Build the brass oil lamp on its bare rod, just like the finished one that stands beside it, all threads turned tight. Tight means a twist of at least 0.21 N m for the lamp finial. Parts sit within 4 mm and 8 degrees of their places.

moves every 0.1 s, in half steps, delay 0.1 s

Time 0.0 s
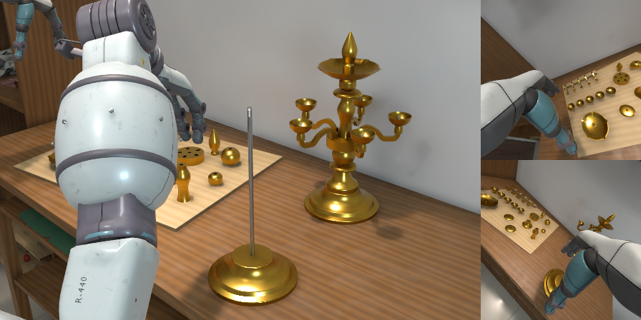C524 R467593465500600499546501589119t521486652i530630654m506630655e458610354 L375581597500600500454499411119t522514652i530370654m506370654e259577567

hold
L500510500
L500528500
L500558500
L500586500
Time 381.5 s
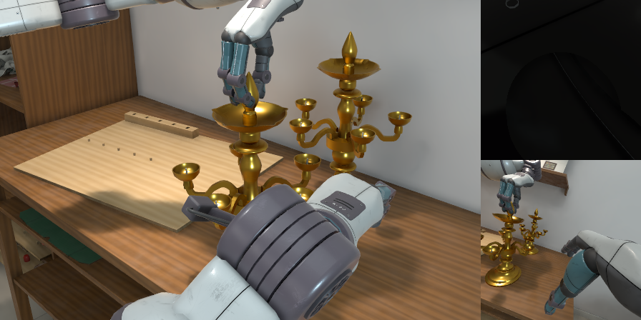C524 R524594389503586551564459565119t521486652i530630654m506630655e427631315 L502570471498600498558503581026t522466653i534419655m509420655e424541532

Lt500503500i500497500m500497500
Lt500505500i499494500m500493499
Lt500504500i500496500m500493499
Lt500501500m500496500
L499500499500498500500
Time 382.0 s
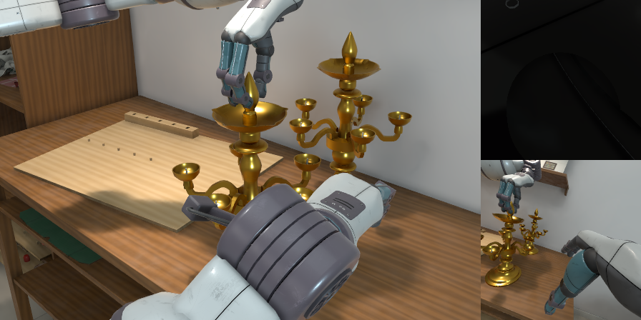C524 R524594389503586551564459565119t521486652i530630654m506630655e427631315 L502570472498600498558503581036t521470653i533414655m509414654e424541532

L499500499500480500500m500501500e487496524
L500500500500458500500
L498498504499432499500
L497500503499412499500e434502596
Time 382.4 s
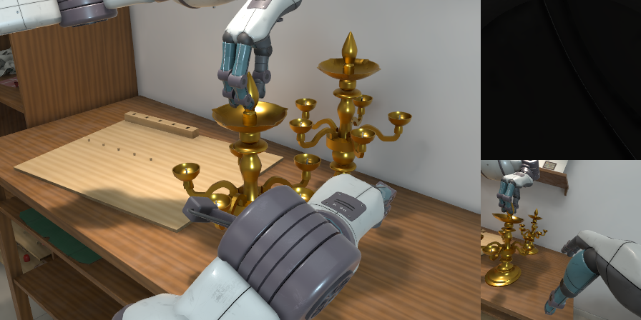C524 R524594389503586551564459565119t521486652i530630654m506630655e427631315 L502570471498600499547502588036t522470653i534414655m509414655e421540536

L497498503499396499500
L496496501499392499500e419476597
L496498498496398498500e423466582
L497498497496406496500
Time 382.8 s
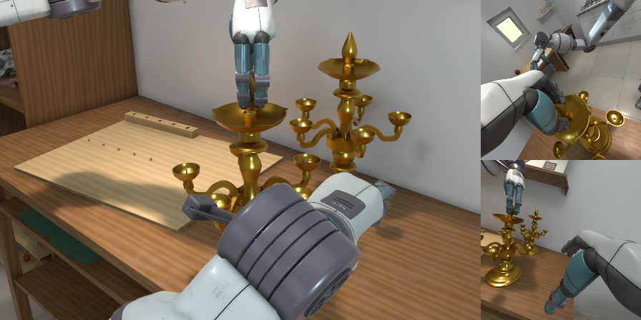C524 R524594389503586551564459565119t521486652i530630654m506630655e427631315 L502571472499600500482500598035t522470653i534414655m509414655e408538554

L499498499497412497500e440430544
L499500499497418497500
L499498499497422497500
L497500497500424497500
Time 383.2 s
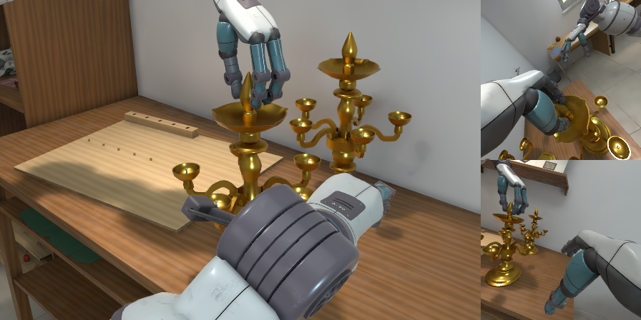C524 R524594389503586551564459565119t521486652i530630654m506630655e427631315 L502571472501600499428501569035t522470653i534414655m509414655e397526562

L497500497500424497500
L499500496500422497500e509470480
L500500497500416500500e534524481
L501502499500406500500e552534467
